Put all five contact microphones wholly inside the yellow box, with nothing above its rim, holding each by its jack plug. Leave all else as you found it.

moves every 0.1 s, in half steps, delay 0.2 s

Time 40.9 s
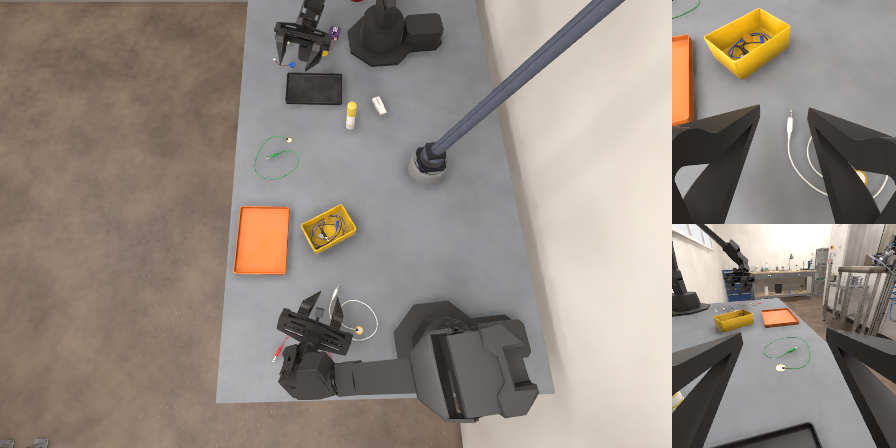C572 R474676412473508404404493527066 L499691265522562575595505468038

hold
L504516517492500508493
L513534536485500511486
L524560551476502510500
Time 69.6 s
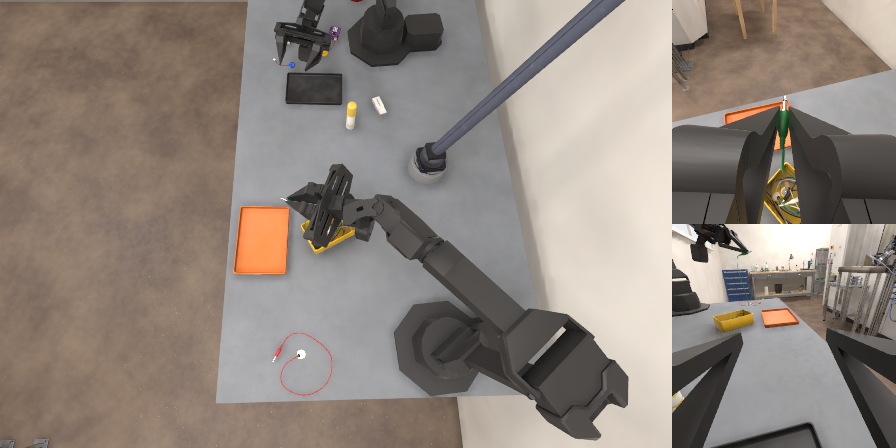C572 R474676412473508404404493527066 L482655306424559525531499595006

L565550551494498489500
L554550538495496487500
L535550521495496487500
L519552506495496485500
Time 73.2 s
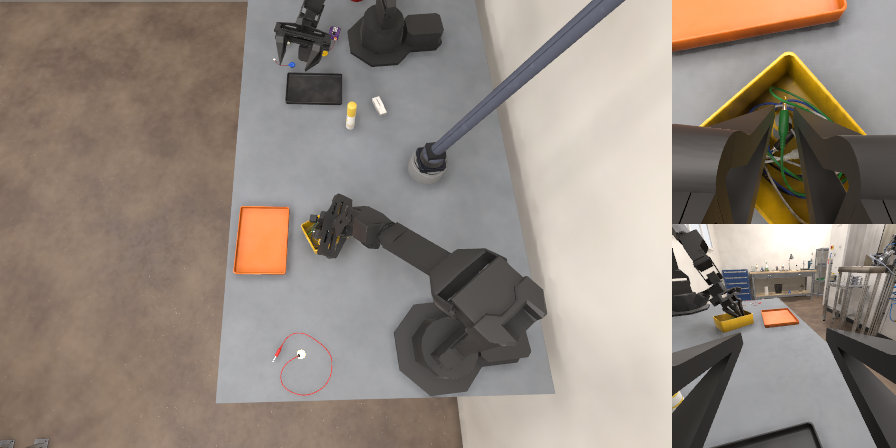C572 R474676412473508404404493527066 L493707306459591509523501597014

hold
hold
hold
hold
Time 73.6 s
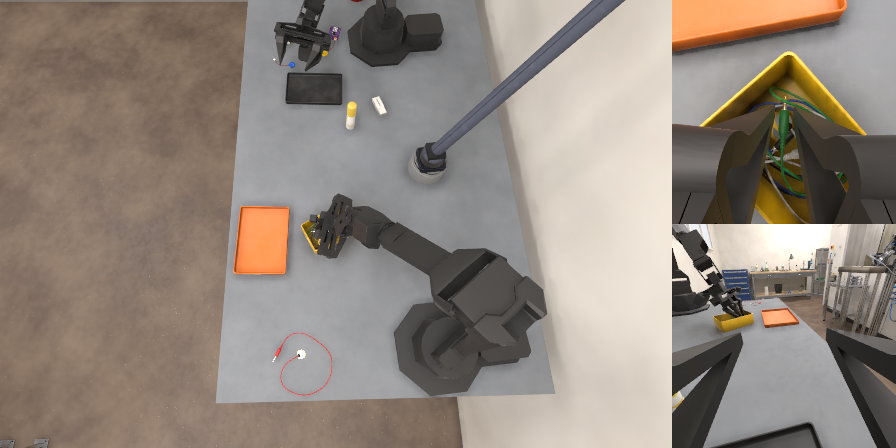C572 R474676412473508404404493527066 L493707306459591509523501597014

hold
L497498501
hold
hold
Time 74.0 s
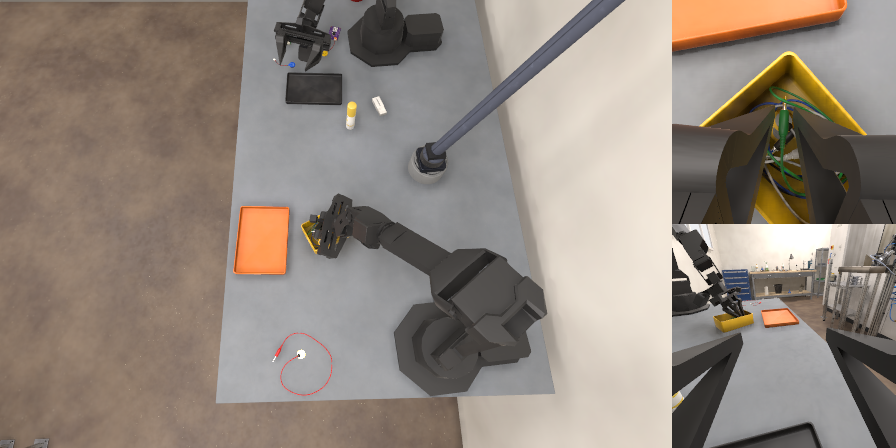C572 R474676412473508404404493527066 L493707306459591509523501597014

hold
hold
hold
hold
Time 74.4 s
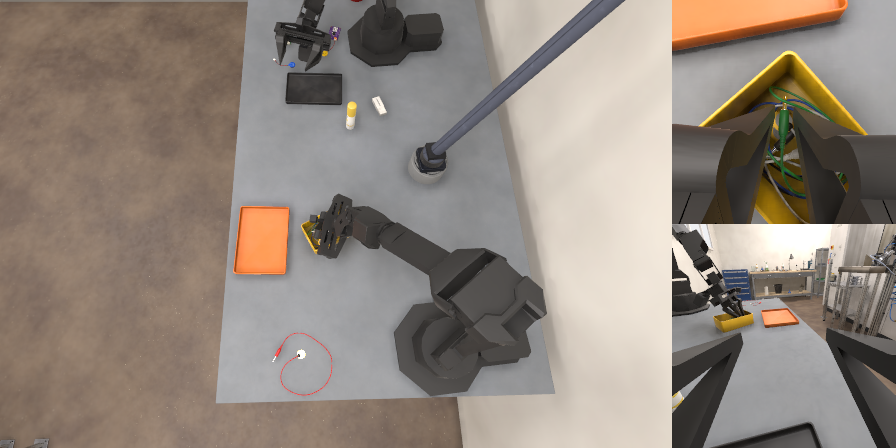C572 R474676412473508404404493527066 L493708306459591509523501597014

hold
hold
L494458500505498504500
L492424494508494508500
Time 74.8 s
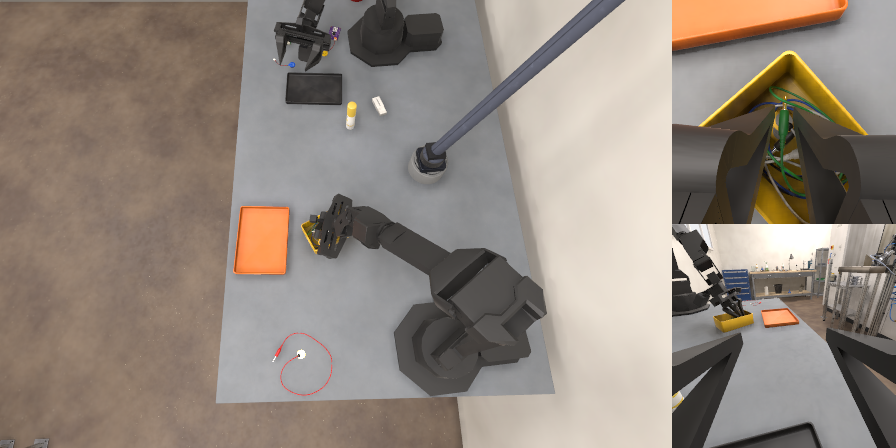C572 R474676412473508404404493527066 L493708306459591509523501597014

L489402476509484515500
L485396459510474524500
L482412445508468532500
L483432437505466535504
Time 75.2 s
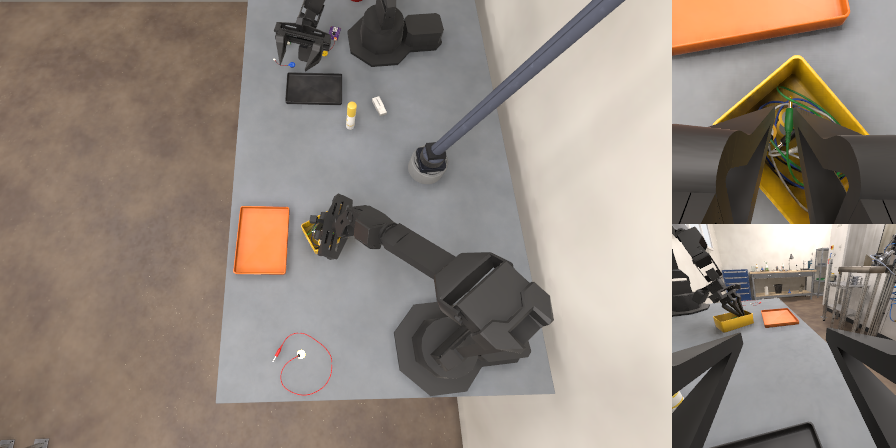C572 R474676412473508404404493527066 L493703304458591508521501598014

L483444438503468538500
L483450438503468540505
L483454438500470541500
L483460438498470540505
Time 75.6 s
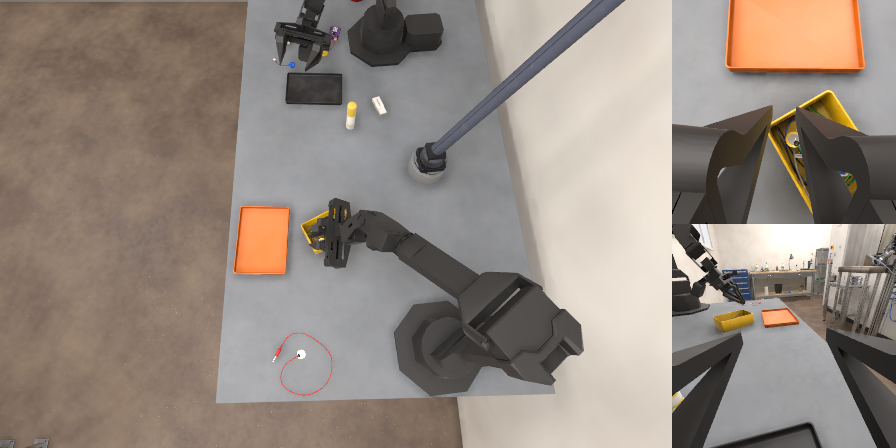C572 R474676412473508404404493527066 L490694295445583500501501600018

L483470437493468538500
L482482434490468535505
L483484428487464531500
L483490423486462527504
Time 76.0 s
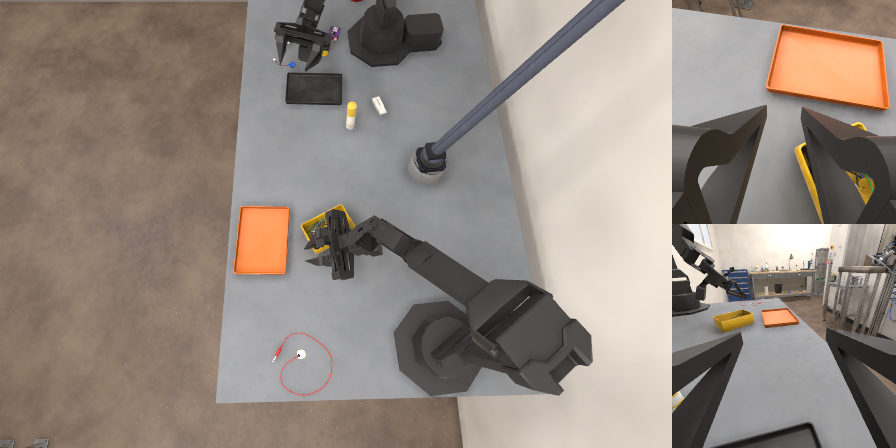C572 R474676412473508404404493527066 L488691285431571487483501598027

L481490421489458521500
L480492420493454517500
L480494420496452509500
L481496421499452502500
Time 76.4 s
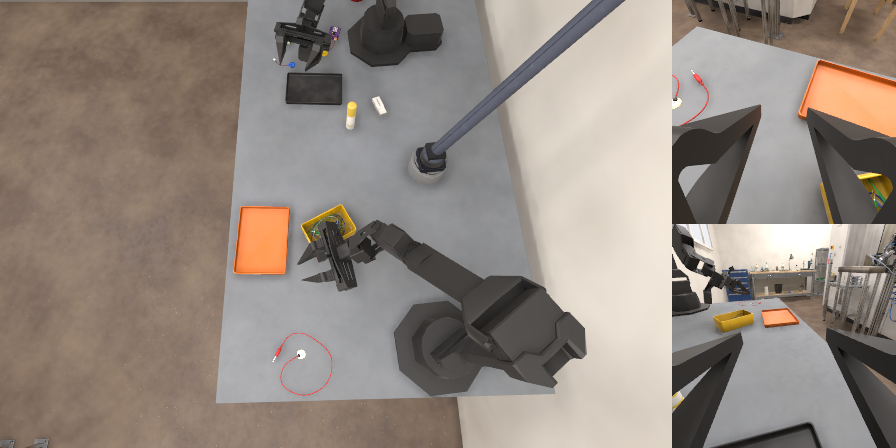C572 R474676412473508404404493527066 L485689274426559469463502593036

L481500422503452497500
L482504425508452492503
L481510427510452491500
L480512429510452491500
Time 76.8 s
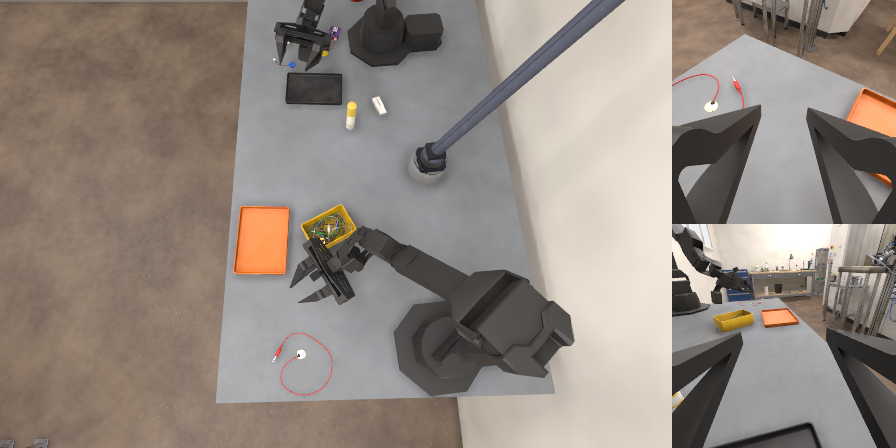C572 R474676412473508404404493527066 L483689262435557450441502581036

L478518428511452494500
L478522430508452497500
L475526435504456500500
L478526445499462502500
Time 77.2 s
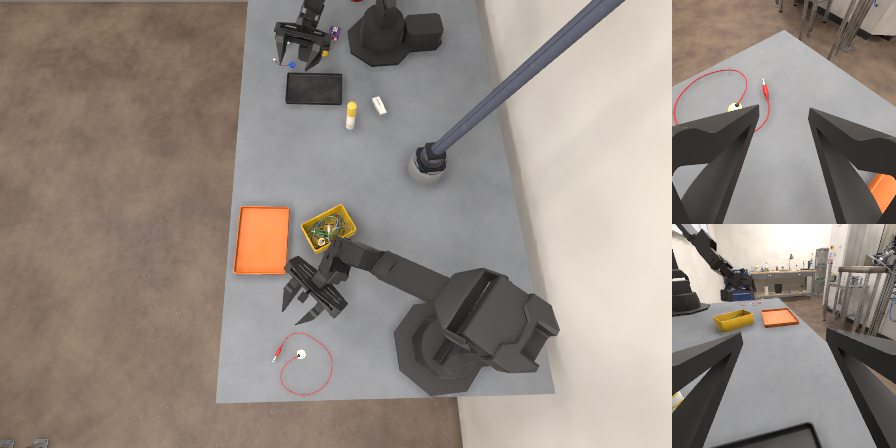C572 R474676412473508404404493527066 L481692251452563439423502563039

L481518462498474504500
L487510479
hold
hold
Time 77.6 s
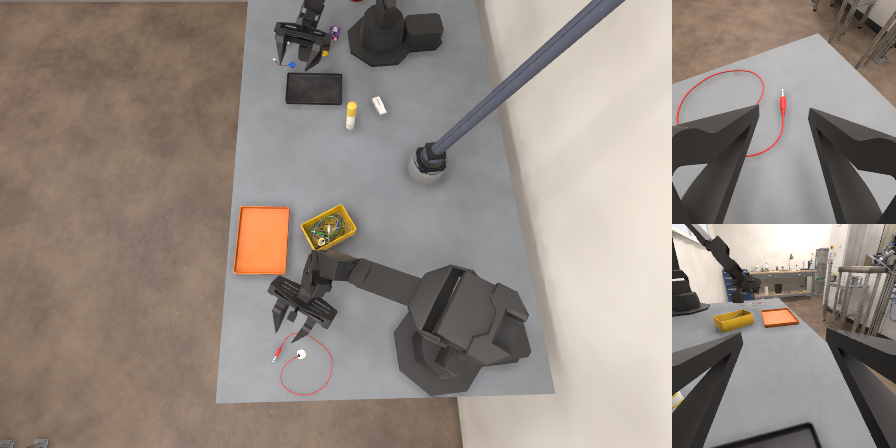C572 R474676412473508404404493527066 L478697242466564431411503546039

L479516483507498499492
L467538464515498495485
L462558451523496492500
L465562450525496493500
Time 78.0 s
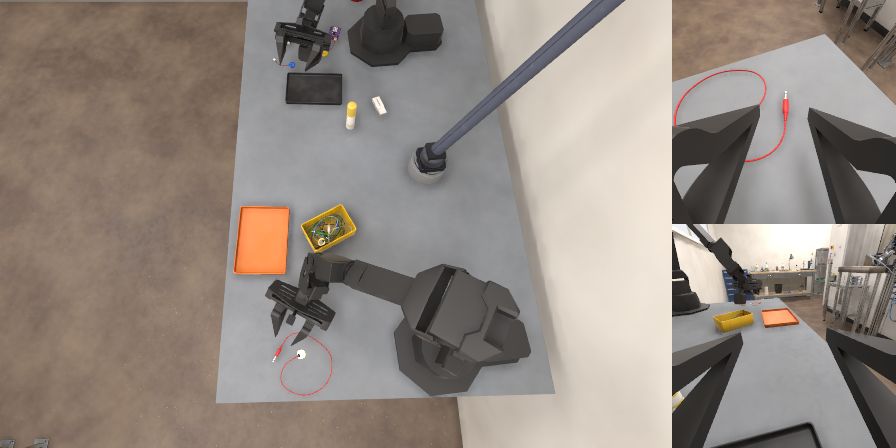C572 R474676412473508404404493527066 L478698240468564430410502544034

L472548462
L480532476
L486516487
L489508495
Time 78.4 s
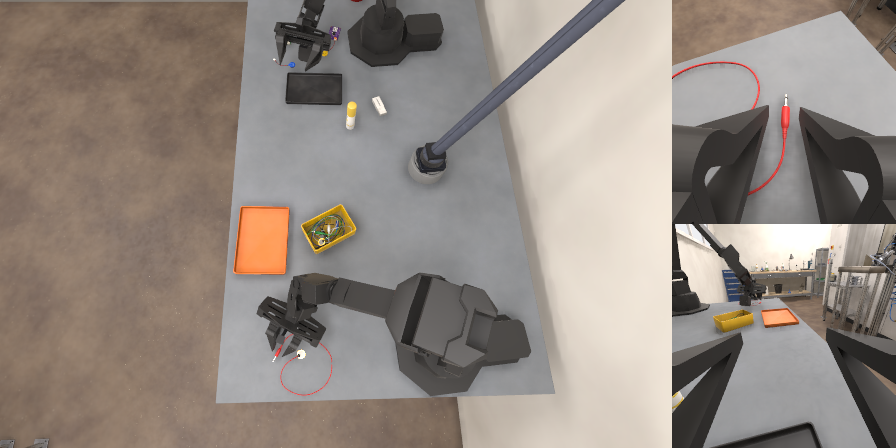C572 R474676412473508404404493527066 L474707233472573437409502542024

L492504499501500503500
L494502500
hold
hold
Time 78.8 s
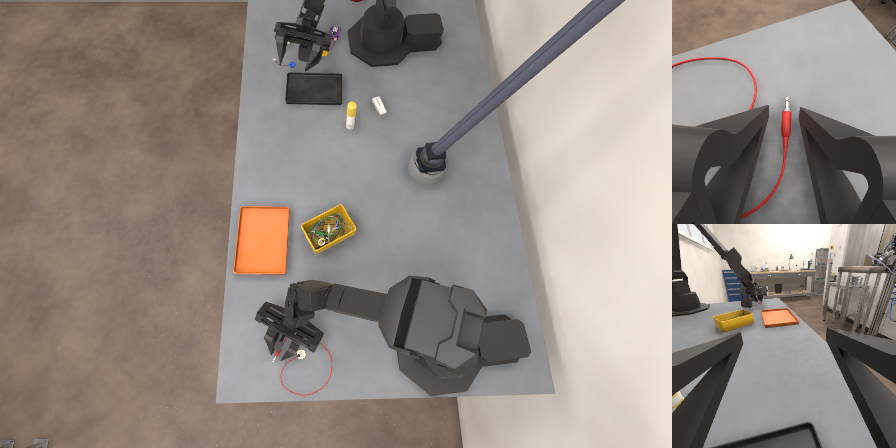C572 R474676412473508404404493527066 L473710232473574439409502542024

L496498500501500503476
hold
hold
hold
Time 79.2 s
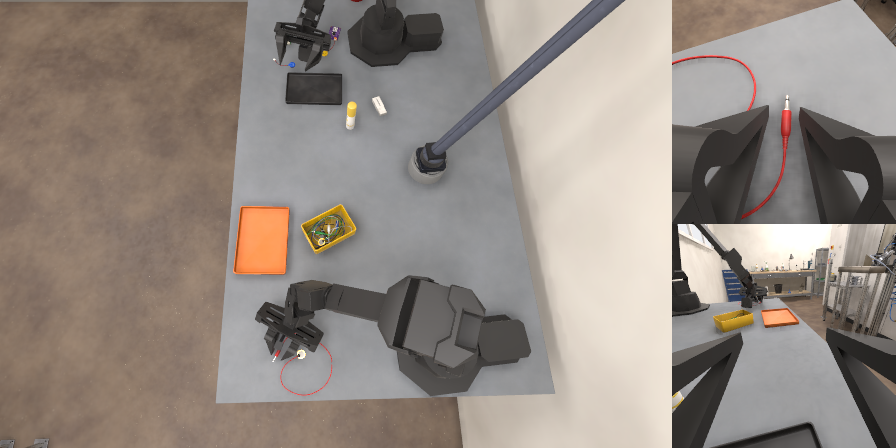C572 R474676412473508404404493527066 L473711232473574439409502542022

hold
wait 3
L491464501500500504500
L488430503501500507500
L491394507501508509500
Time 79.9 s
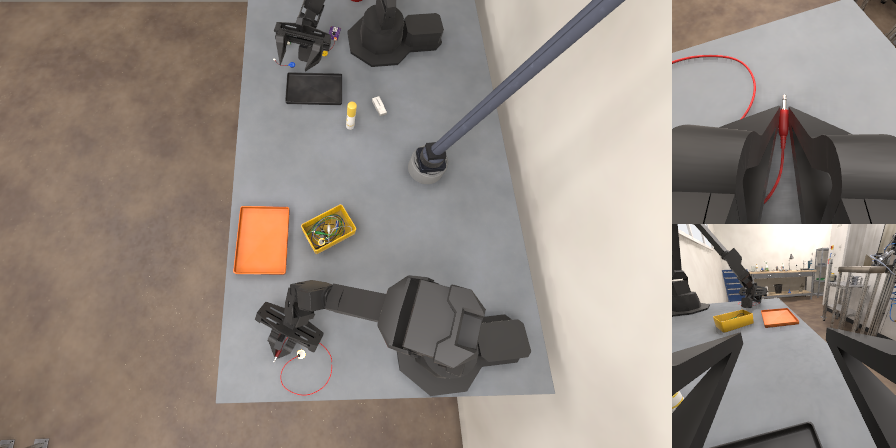C572 R474676412473508404404493527066 L473711232473574439409501542006

L492360510499518513500
L495342511494528515500
L502334510489532517500
L510336508485532520500
